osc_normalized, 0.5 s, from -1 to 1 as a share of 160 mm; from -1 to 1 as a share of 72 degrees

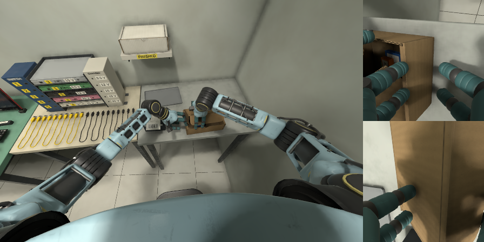R 520 -139 913, 39 1 -92, -92 -3 -39, 76, tips 17 -15 129, 19 77 127, -19 79 125, -19 -21 128. L 495 -52 861, 3 -61 -79, -3 79 -61, 34, tips 18 25 131, 19 -25 131, -19 -25 131, -19 25 131. Base. Head -7 57. Camera 117 -8 1480, 54 -6 -84, -12 -99 0

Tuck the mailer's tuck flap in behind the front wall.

[0.000, 0.000, 0.000, 0.000, 0.000, 0.000, -0.36, 0.013, -0.071, 0.013, 0.000, -0.001, -0.006, 0.000, -0.057, 0.032, 0.000, 0.000, 0.000, 0.000, 0.000, 0.000, 0.000, 0.000, 0.000, 0.65, 0.000, 0.000, 0.000, 0.000, 0.000, 0.000, 0.000, 0.000, 0.000, 0.000, 0.000, 0.000, 0.000, 0.000, 0.000, 0.000, 0.000]
